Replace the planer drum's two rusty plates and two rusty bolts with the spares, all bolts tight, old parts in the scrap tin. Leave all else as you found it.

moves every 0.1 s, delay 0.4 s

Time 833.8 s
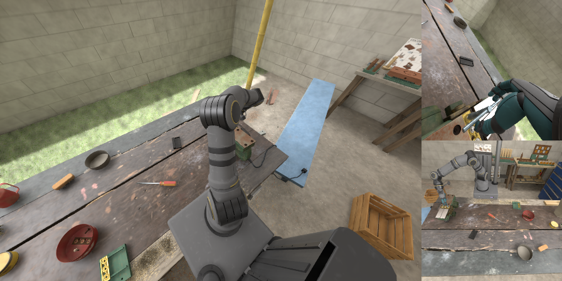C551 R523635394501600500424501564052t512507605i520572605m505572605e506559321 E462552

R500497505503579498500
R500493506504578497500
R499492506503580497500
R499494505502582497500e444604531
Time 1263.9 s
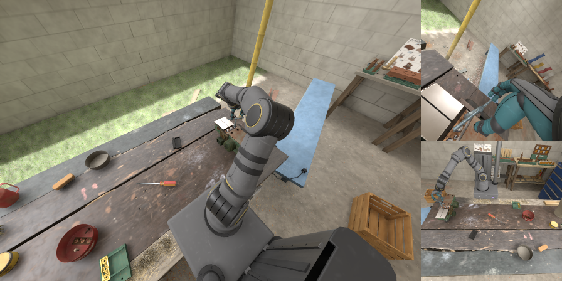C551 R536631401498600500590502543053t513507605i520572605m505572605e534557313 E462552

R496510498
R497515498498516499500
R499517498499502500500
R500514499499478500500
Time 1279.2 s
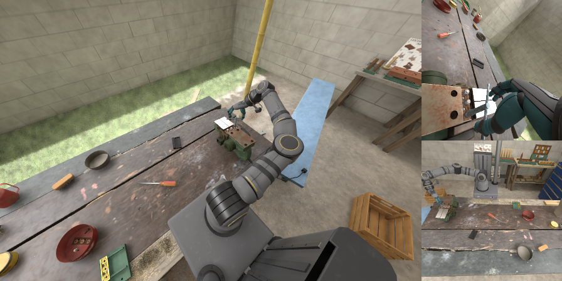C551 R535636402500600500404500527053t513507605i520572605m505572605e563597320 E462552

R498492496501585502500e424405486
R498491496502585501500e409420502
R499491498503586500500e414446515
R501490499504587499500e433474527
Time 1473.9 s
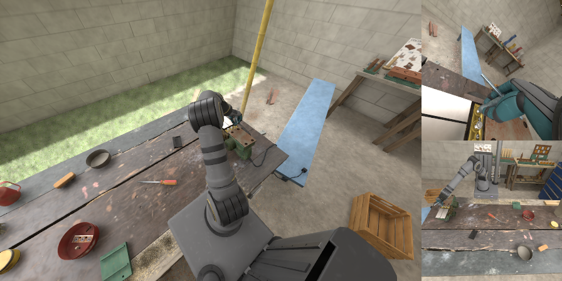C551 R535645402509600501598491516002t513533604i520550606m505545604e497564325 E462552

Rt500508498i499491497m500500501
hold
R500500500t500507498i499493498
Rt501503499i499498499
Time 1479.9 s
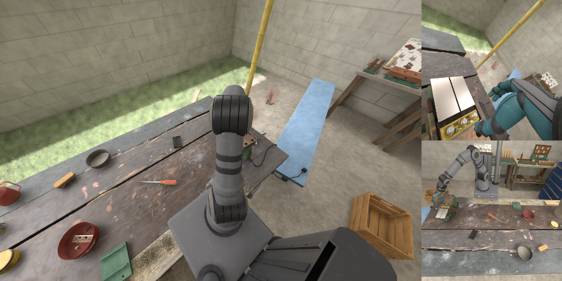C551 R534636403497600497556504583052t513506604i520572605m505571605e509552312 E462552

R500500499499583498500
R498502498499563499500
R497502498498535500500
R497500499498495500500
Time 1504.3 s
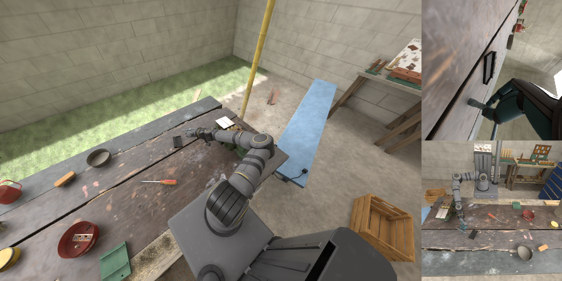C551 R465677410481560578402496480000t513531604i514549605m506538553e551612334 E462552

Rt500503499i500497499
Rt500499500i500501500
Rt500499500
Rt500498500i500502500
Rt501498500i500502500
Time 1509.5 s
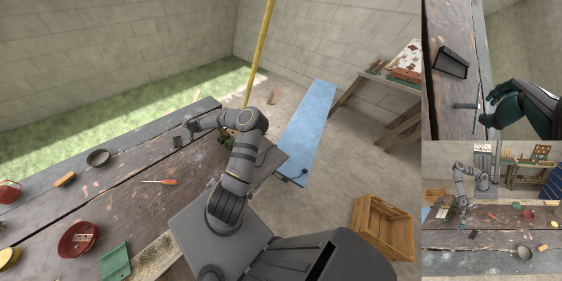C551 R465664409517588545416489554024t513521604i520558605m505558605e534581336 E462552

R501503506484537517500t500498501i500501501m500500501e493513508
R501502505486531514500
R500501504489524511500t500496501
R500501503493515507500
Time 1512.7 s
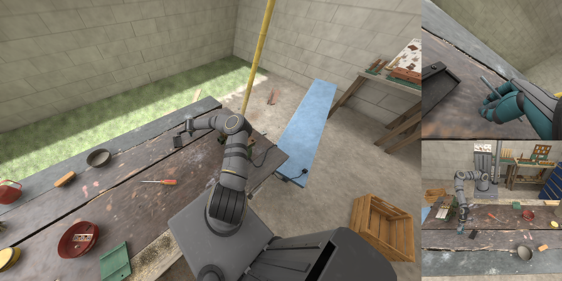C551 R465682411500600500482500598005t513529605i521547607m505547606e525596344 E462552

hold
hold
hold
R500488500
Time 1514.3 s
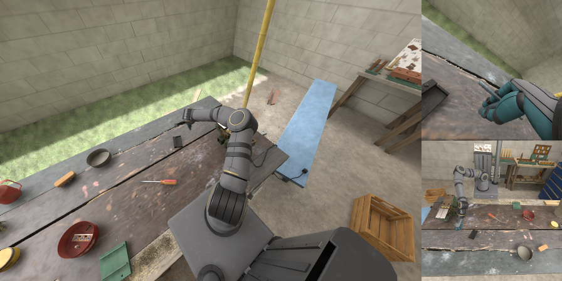C551 R465665411500600500482500598003t512529605i520543606m505546605e528586340 E462552

R503489498
R507477497
R511464496
R514455494
R515450494
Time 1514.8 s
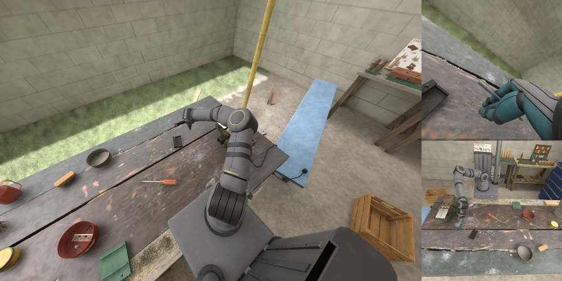C551 R465664411500600500482500598002t512529605i520543606m505546605e528586340 E462552

R516448493e516477481
R516448493
R515450494
R514456494
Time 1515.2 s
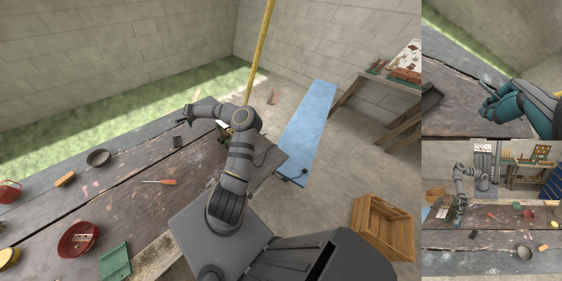C551 R467656410500600500482500598002t512529605i520543606m505546605e530581337 E462552

R511464495
R508476497
hold
hold
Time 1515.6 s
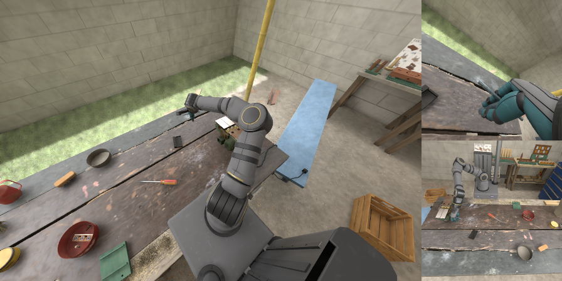C551 R472640408500600500482500598002t512529605i520543606m505546605e535574331 E462552

R500498500
hold
hold
R502500498504498501500
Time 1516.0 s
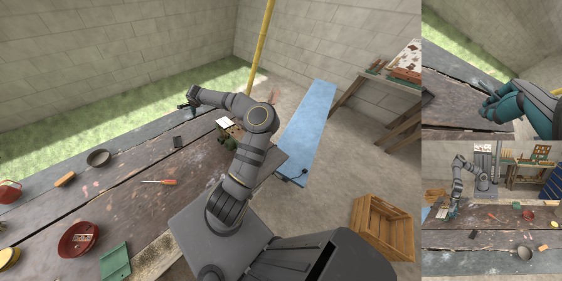C551 R475632407500600500482500598002t512529605i520543606m505546605e537571327 E462552

R504501495509496501500
R508503491515493502500
R509504487519491503500e517485474
R510506485521489503500e520488472
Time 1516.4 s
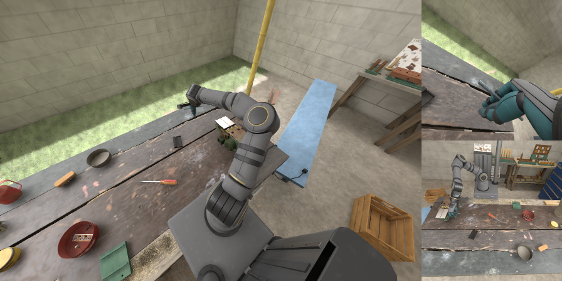C551 R475631407500600500482500598002t512529605i520543606m505546605e537571327 E462552

R510506484521489504500
R508506485518490503500
R506505488514491503500
R503503492509494502500t503514495m500497499
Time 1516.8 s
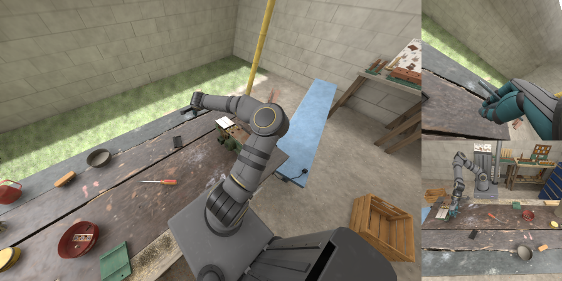C551 R477632405497599515476484596002t512529605i520543606m505546605e540567322 E462552

hold
hold
hold
hold
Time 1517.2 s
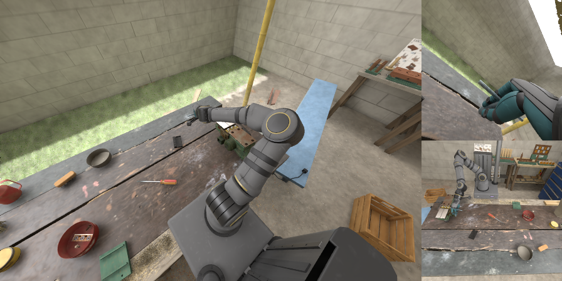C551 R480633402492594533468466588002t513529605i520543606m505546605e547567316 E462552

hold
Re496495499
Re483482495
Re468469491
Re457462487
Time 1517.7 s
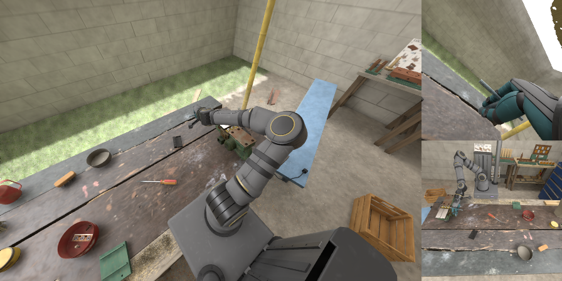C551 R480633401490593535466463587002t513530604i520544606m505546605e550569315 E462552

Re452463486
Re453469487
Re457475488
Re461481489
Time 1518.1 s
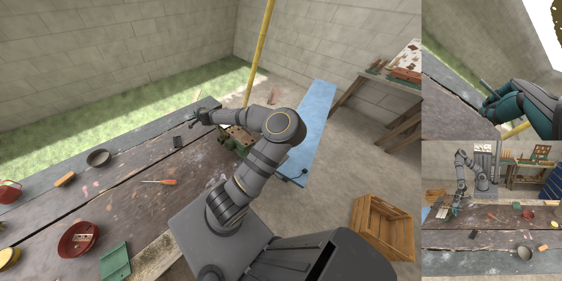C551 R480634401490593536466463587002t513530604i520544606m505546605e547565314 E462552

Re464485491
Re467488492
Re469490492
Re472492493
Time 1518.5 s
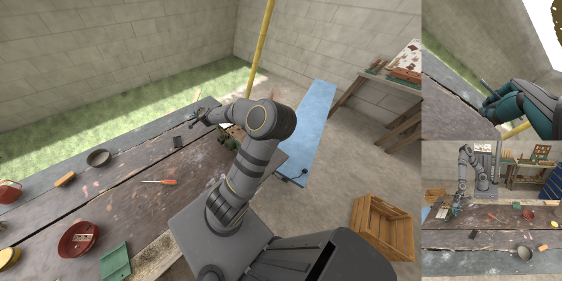C551 R480634401490593536466463587002t513530604i520544606m505546605e533555311 E462552

hold
hold
hold
hold
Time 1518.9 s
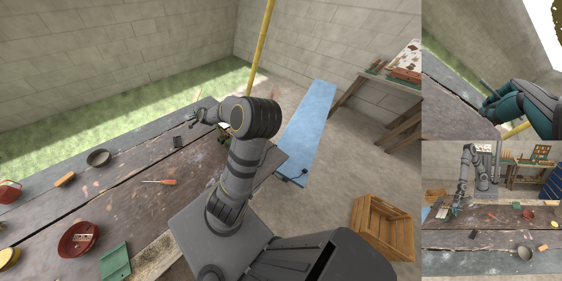C551 R480634401490593536466463587002t513530604i520544606m505546605e523551308 E462552

hold
hold
R499500503497500500500
R498502505493499500500
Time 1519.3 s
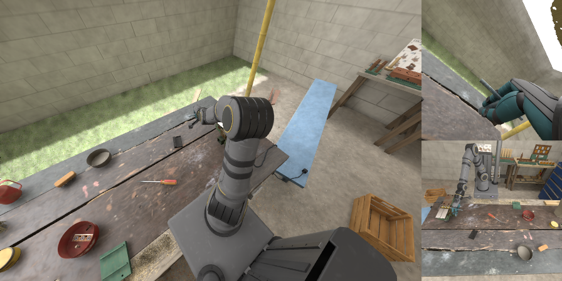C551 R480634401490593535466463587002t513530604i520544606m505546605e519550307 E462552

R498503506490499499500
R499503507489499499500
R500503506489499498500
R501502506488500498500
R502502505488500497500
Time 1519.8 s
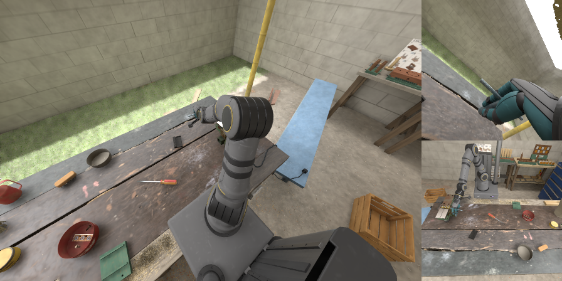C551 R480634402490594532466467588002t513530604i520544606m505546605e519550307 E462552

R504502505488501497500
R505502504489501496500
R507501504489502496500
R508501504489503495500
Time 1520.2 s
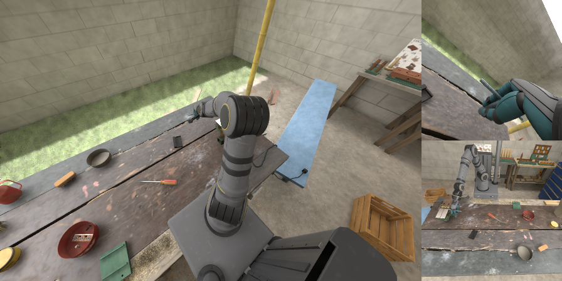C551 R480635403492598520465478591002t513530604i520544606m505546605e518551310 E462552

R509500503489503495500
R507499502492503496500
hold
hold
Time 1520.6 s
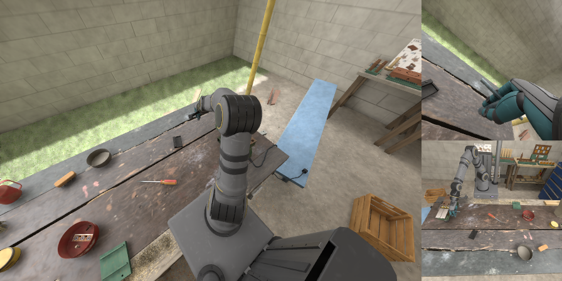C551 R481636404496600509465490593002t513530604i520544606m505546605e515552312 E462552

hold
hold
hold
R508500500499507499500
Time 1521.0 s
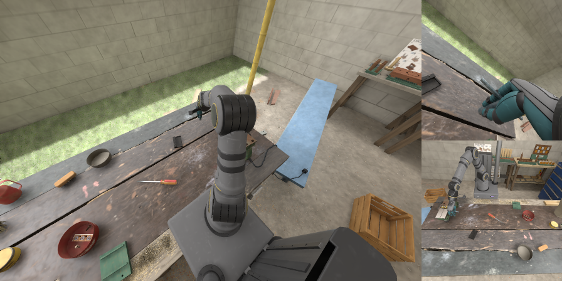C551 R483636404500600501468499595002t513530604i520544606m505546605e512553313 E462552

R517501500498516497500
R528501500496528496500
R537501500496536494500
R543499500495543494500
R547499500495546494500e479505503
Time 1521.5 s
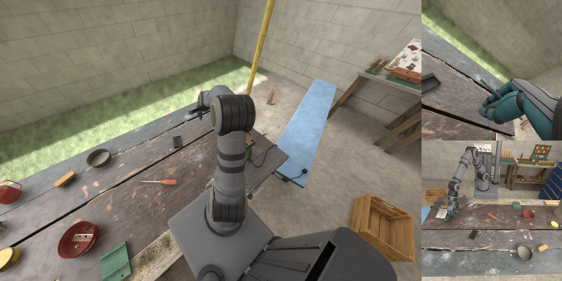C551 R485636404501600500471500596002t513530604i520544606m505546605e512553313 E462552

R549499500494548494500e483509510
R551499501493549494500
R551500501492549495500
R551500500491549496500
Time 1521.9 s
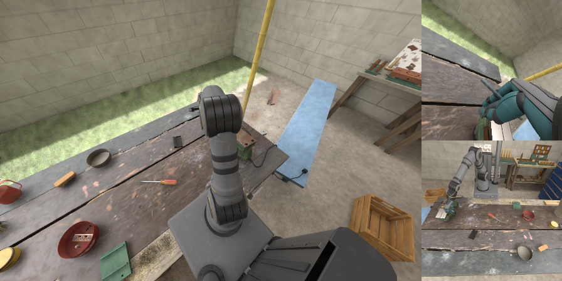C551 R495637404504600494506506600002t513530604i520544606m505546605e505552312 E462552

R551501499491549498500
R551501499491549499500
R551501499491548501500
R551502499491548502500
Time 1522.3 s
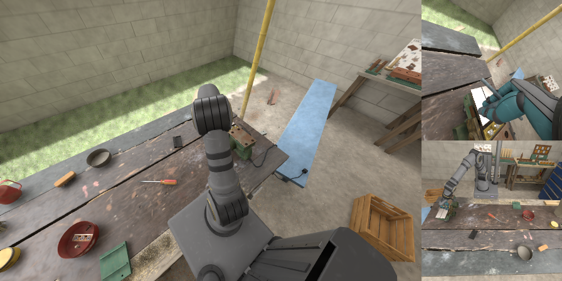C551 R510637404504599484554512584002t513530604i520544606m505546606e501555315 E462552

R549502498492546503500
R546503498493543504500
R536506498494534503500
R526509498496524502500
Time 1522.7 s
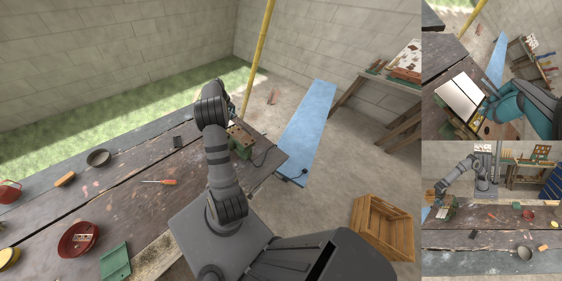C551 R525637404493597475587518545002t513530604i520544606m505546606e500563325 E462552

R514509499
hold
hold
hold
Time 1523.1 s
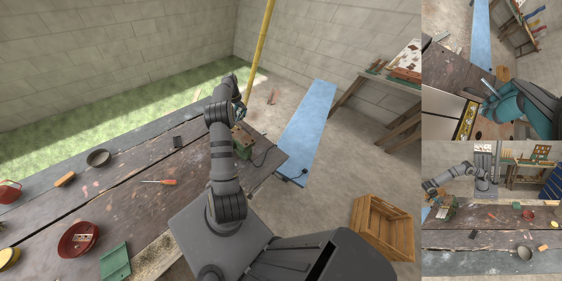C551 R538638403479594474597523503002t513530604i520544606m505546606e507574335 E462552

hold
hold
hold
hold
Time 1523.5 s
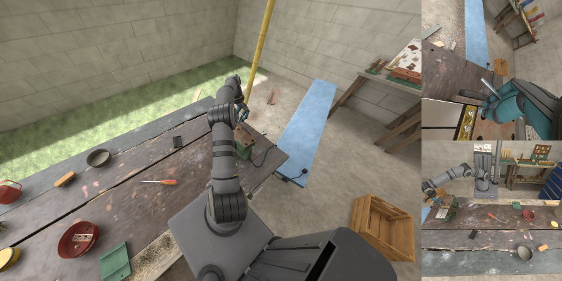C551 R541640403476594475597523495002t513530604i520544606m505546606e509578338 E462552

R497503502t502512496i499496498m500496498
R495507503501499499500
R494510503
R496511502
R498510501500499499500
R499508501
R498505500
R497502499
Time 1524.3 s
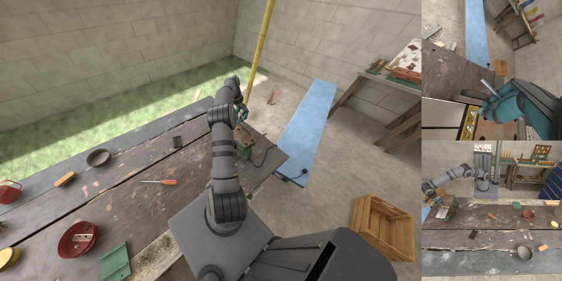C551 R540642404477594475597523496002t513530604i520544606m505546605e509578338 E462552

R496500498
R495500497501500499500
R494499497504500494500
R493499496508499487500
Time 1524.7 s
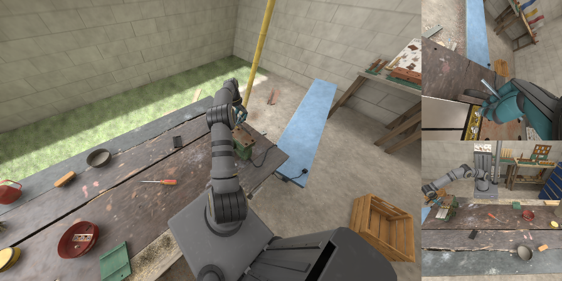C551 R539645404478594475598522496002t513530604i520543606m505546605e508579339 E462552

R492499495512499482500
R492499495514499479500
R493499495514499480500
R494499496512499482500
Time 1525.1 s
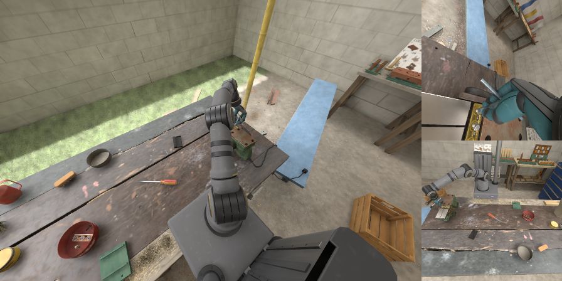C551 R538645403479595476598521497002t513530604i520543606m505546605e507578338 E462552

R497499498
R499500500503500495500
R502500499502500501500
R503500498503500504500
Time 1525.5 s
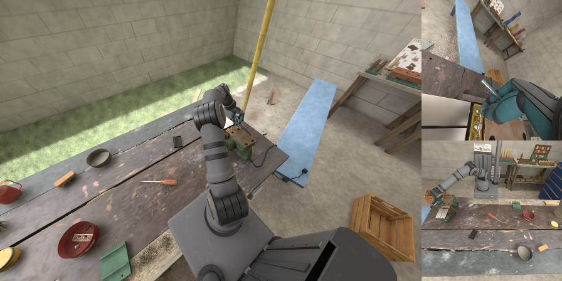C551 R537645402498599488600502499002t513530604i520543606m505546605e498572332 E462552

R503500496506500505500
R503500496506500504500i499498499
R501500498503500502500
R500499501499500499500
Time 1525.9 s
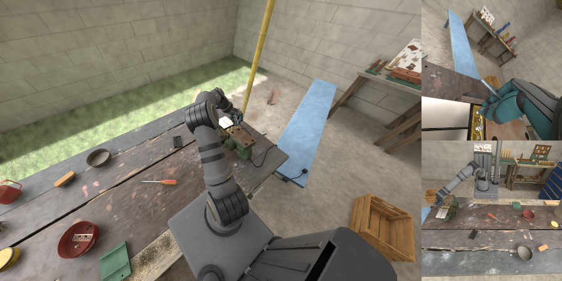C551 R536645402507600494600493499002t513530604i520543606m505546605e494571330 E462552

R499500502497500498500
hold
hold
hold
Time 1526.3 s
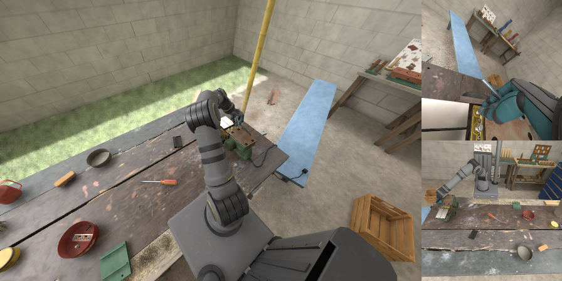C551 R537645401503600500600497499002t513530604i520543606m505546605e494568328 E462552

hold
Rt501510497i500499500
Rt500503499m500499500
Rt500499500i500501500m500501500
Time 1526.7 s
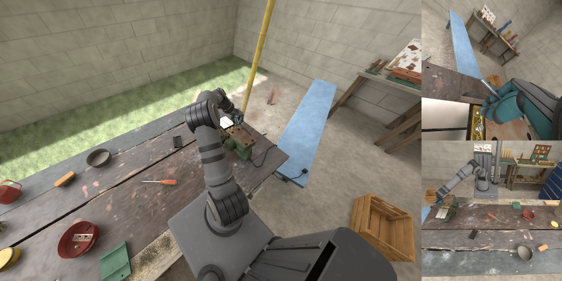C551 R537645402504600497600496499002t513530604i520543606m505546605e494569329 E462552

Rt500498500i499501500m500501500
Rt500498500i500502501m500502500
Rt500498500i500504501m500503500
Rt501495500i501509500m500506500
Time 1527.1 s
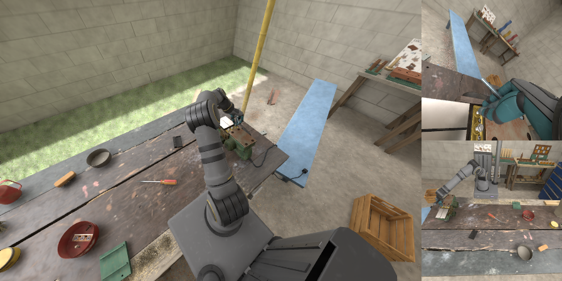C551 R537645402504600497600496499003t513530604i521544606m505547606e494570329 E462552

Rt500490500i499516500m500511500
Rt500492500i499512499m500509500
Rt500496500
Ri500502499
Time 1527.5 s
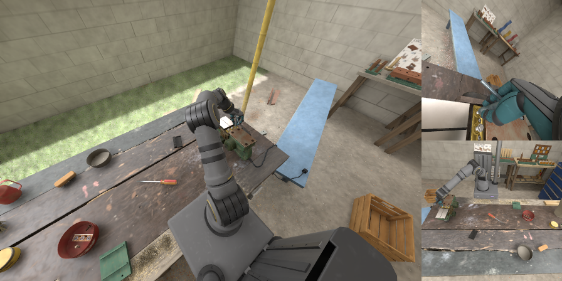C551 R537645402504600497600496499008t512527605i520546607m505549606e494570329 E462552

hold
R500498500t500499500i501501500m500501500
R500489500500500501500t500494500i500507500m500506500
R500478501501500502500t500488500i500512500m500512500
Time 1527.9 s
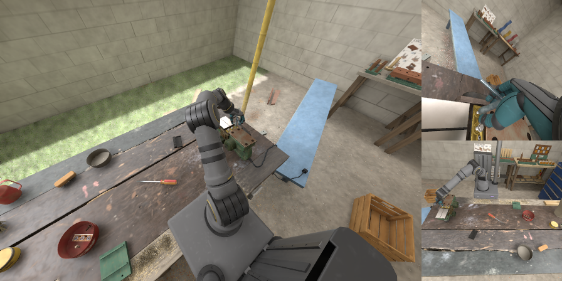C551 R537645402504600497600496499027t512519605i519559606m505559606e494570329 E462552

R500468501502500502500t500488500i500512500m500512500
R501463501502500503500
R501464501502500503500
R501468501
R500478501
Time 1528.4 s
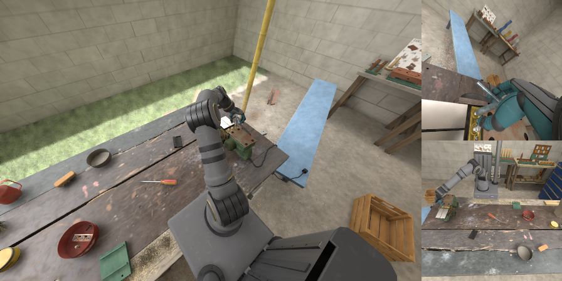C551 R537642402503600498600497499041t512513605i520567606m505567606e495569328 E462552

R500488500501500501500
hold
R500498500
hold
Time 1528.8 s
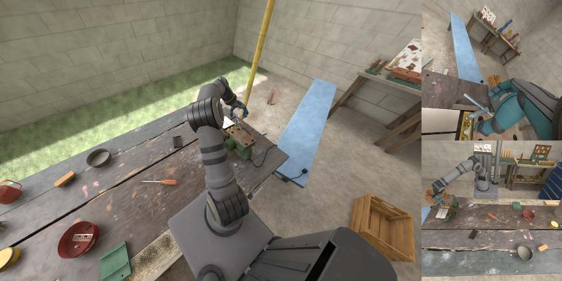C551 R537631402501600500600499499053t512507605i520572606m505572606e496564325 E462552

hold
hold
hold
hold
R499500501500477500500
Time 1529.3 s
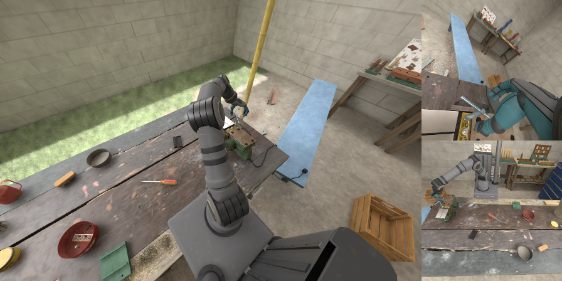C551 R537629402500600500600500499053t512507605i520572606m505572606e497563324 E462552

R498500501500453500500
R497500500500432500500
R497499499500424500500
R497500498500427499500
R497499498501432499500
R498498498501438499500
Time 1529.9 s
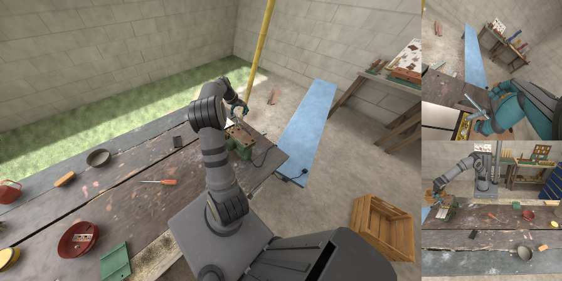C551 R537629402500600500597500524053t512507605i520572606m505572606e498560321 E462552

R500497499501441499500
R501497499502443500500
R502497499502441500500
R501497500502434501500
